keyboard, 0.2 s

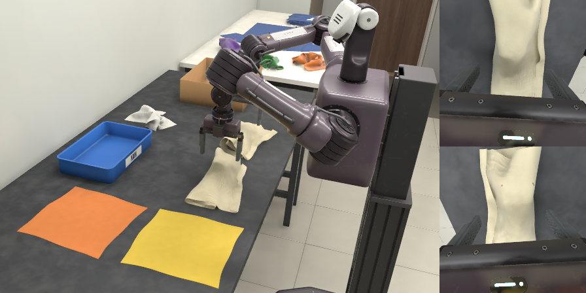R 132 736 1687, 0 100 -1, -95 0 30, 110. L 44 735 1400, 0 100 0, 95 0 -30, 110. Base. Camera 845, 3 45 89, 100 -6 0

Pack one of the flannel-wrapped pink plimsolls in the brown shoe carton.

R> a3 w11 L> a4 f1 w9
